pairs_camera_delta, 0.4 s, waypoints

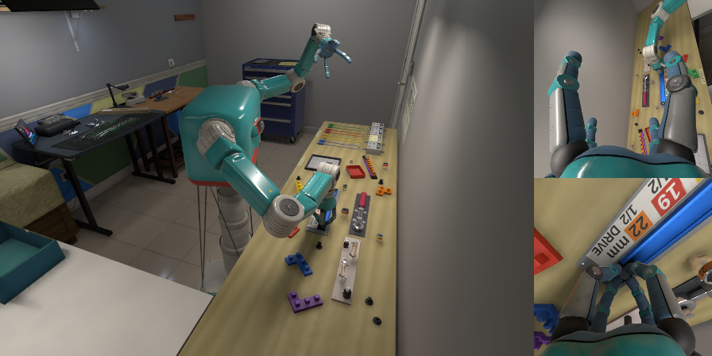R 215 166 1103, 1 85 52, 93 18 -32, 14, tips 0 -12 124, 12 0 124, 0 16 123, -10 0 124. L 267 -478 1164, 12 82 -55, -99 5 -15, 126, tips 0 73 123, 73 0 123, 0 -73 123, -73 0 123. Base. Camera 745, -2 -85 -52

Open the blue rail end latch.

R: position x=+1 y=+1 z=+1 rotation rx=+0.0 ry=+0.0 rz=+0.1 grip=-14 thumb thumb_x=+0 thumb_y=+28 thumb_z=-21 index index_x=-37 index_y=+0 index_z=-32 middle middle_x=+0 middle_y=-36 middle_z=-28 ring ring_x=+35 ring_y=+0 ring_z=-33 | L: position x=+0 y=+0 z=+0 | base forward=+0 left=+0 turn_left=+0.0
